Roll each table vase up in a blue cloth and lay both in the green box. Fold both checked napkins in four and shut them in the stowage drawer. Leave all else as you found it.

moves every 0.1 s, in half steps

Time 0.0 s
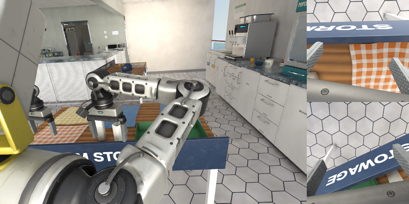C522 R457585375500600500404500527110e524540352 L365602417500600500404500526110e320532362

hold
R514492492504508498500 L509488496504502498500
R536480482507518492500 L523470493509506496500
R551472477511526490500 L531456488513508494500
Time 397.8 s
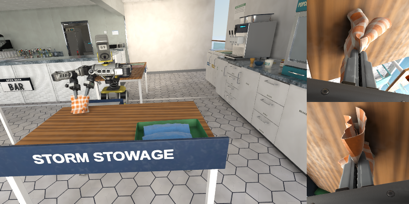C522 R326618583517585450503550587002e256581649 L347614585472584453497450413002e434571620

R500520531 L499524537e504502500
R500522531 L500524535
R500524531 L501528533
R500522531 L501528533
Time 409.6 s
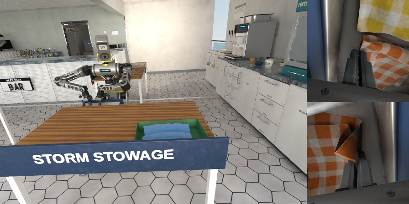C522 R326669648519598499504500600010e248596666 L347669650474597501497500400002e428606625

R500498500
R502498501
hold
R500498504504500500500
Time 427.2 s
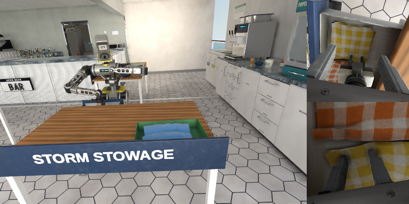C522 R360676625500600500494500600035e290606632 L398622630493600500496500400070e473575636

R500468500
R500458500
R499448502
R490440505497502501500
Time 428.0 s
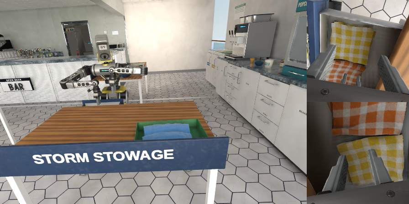C522 R355650629500600493497507600035e283595631 L398622630493600500496500400070e473575636

R461442519486504501500
R459444518484504500500
R463450515484504500500
R478470510490504501500
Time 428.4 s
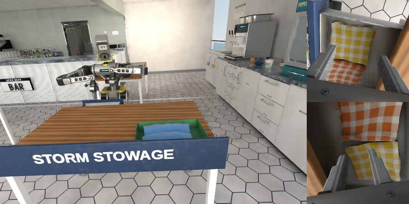C522 R346639632500598481500519598035e275588633 L398622630493600500496500400070e473575636

R492490505
hold
hold
B498500500
B491500500
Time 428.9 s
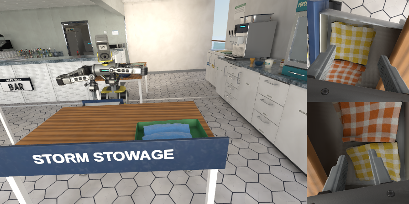C522 R346639633500598481501519598035e274587634 L398622631493600500496500400070e473575637

B479500500
B464500500
B452500500
B445500500
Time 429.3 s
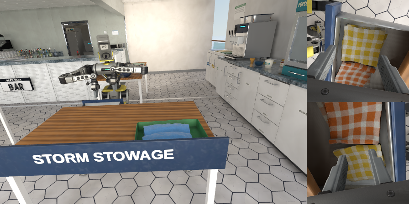C522 R346639647500598481501519598035e275587648 L398622645493600500496500400070e473575651

B443500500
B445500500
B452500500
B462500500
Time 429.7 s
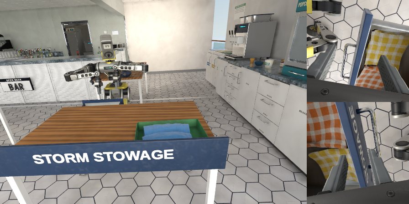C522 R347638672500598481501519598035e275587672 L398622669493600500496500400070e474575675

B476500500
B491500500
hold
hold
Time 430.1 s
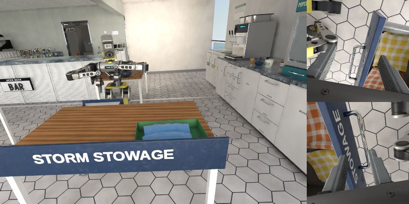C522 R347639678500598481501519598035e275587678 L398622675493600500496500400070e474575681

hold
hold
hold
R501520505493500500500
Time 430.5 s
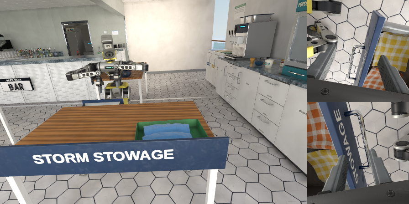C522 R347639677500598480501520598035e275587678 L398622675493600500496500400070e474575681

R502538513488500500500
R501544517487500499500
R501544517487500499500
R502542515486500501500
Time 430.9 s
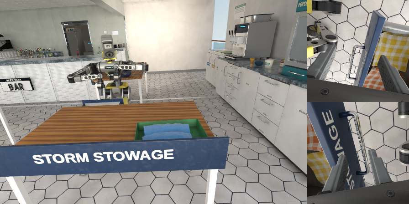C522 R347649681500596470501530596035e277593678 L398622675493600500496500400070e474575681

R502544513486500501500
R501554503484500500500
R500562493479500499500
R499560486475500499500
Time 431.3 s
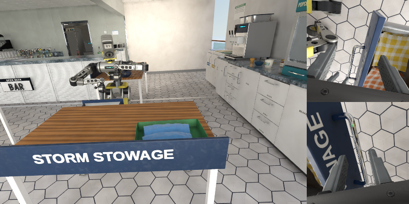C522 R347661681500590457501543590035e280602680 L398622675493600500496500400070e474575681

R500554484472498500500
R501548479472500500500
R502540478474500501500e518524501
R501532479475500499500
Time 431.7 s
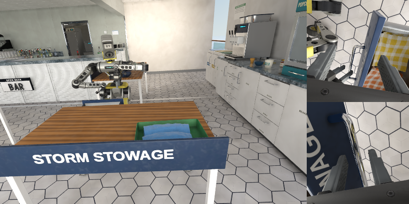C522 R347671676500580439500561580035e283609681 L398622675493600500496500400070e474575681

R500524481477500500500
R500518484481500500500
R501512487487500499500
R500508493493500500500
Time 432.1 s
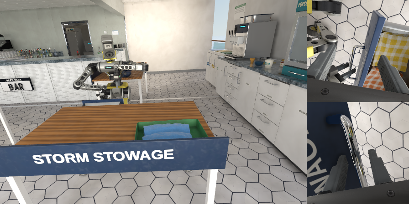C522 R347675673500571430500570571035e286613682 L398622675493600500496500400070e474575681

hold
hold
R500498500500500500485
hold
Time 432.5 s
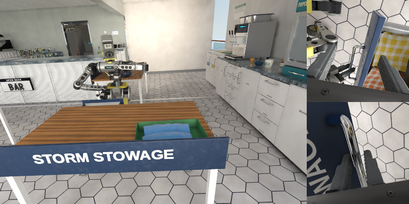C522 R347675673499571429500571571020e286613682 L398622675493600500496500400070e474575681

R500500500
hold
R500500500500500500480
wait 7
R498502499
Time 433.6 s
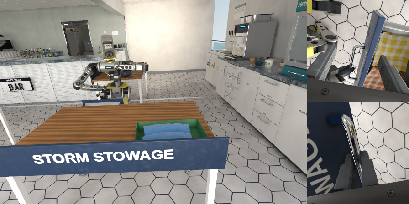C522 R347675673499570429500571570012e286613682 L398622675493600500496500400070e474575681

R500502493
R499500486
R498500476
R499500467
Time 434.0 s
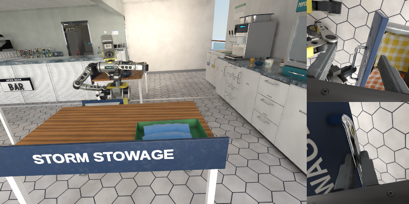C522 R347675670499571429500571571012e285612682 L398622675493600500496500400070e474575681

R499500460
R500500453e495476490
R500500446e497476489
R500500442e495478490
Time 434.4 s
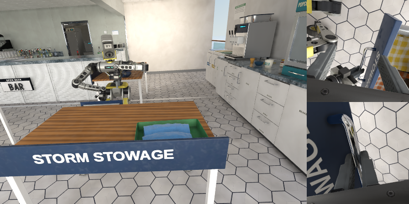C522 R347675660499571430500570571012e284608680 L398622675493600500496500400070e474575681

R500500437e495480492
R501500436e498480492
R501500436e501482491
R500500437e502484492
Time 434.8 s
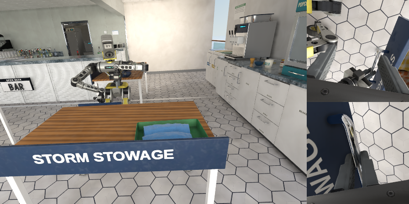C522 R347675647499571430500570571012e283603678 L398622675493600500496500400070e474575681

R500500437e504486493
R500500437e505486491
R501500440
R501500444
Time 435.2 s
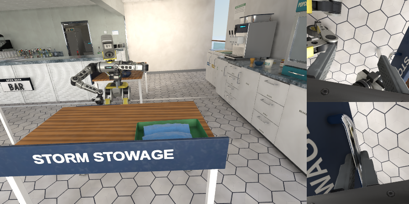C522 R347675633499571430500570571012e284600677 L398622675493600500496500400070e474575681

R501500447
R502500450
R502500454
R502500462
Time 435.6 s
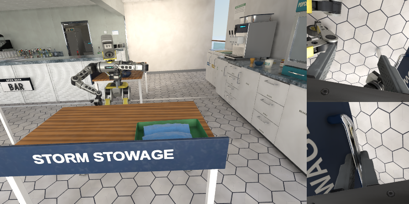C522 R347675623499571430500570571012e286599675 L398622675493600500496500400070e474575681

R502500466
R502500469
R503500472e510494495
R502500478e510494495
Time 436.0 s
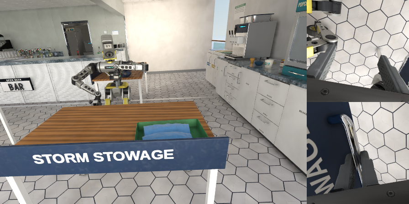C522 R347675617499571430500570571012e288598674 L398622675493600500496500400070e474575681

R502500480
R502500485
R503500488
R502500489
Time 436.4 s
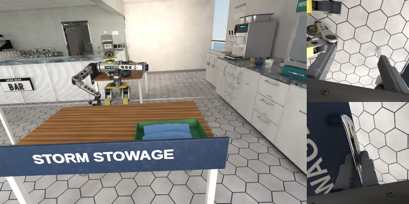C522 R347675613499571430500570571012e290598674 L398622675493600500496500400070e474575681

R502500489
R502500492
R503500499
R503500499
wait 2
R502500497
R501500494
hold
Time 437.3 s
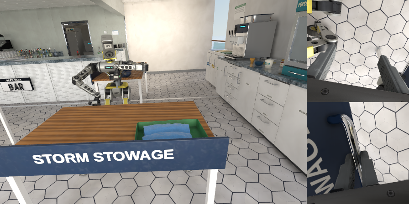C522 R347675612499571429500571571012e290598674 L398622675493600500496500400070e474575681

hold
R502500497500500500518
R503500499
R501504503500500500500
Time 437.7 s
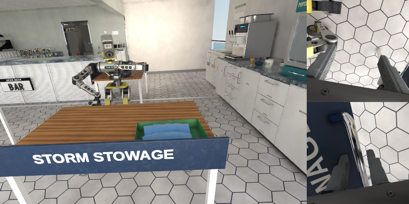C522 R347675611499571429500571571030e291598673 L399622675493600500496500400070e474575681

R500502504
R498496508
R499488513
R500482519
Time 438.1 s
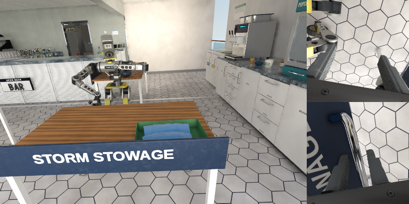C522 R347674613500571429500571571030e289598674 L398622675493600500496500400070e474575681

R498476522500500500504
R499468529
R499462537500500500513
R492456544507500500500e476464502
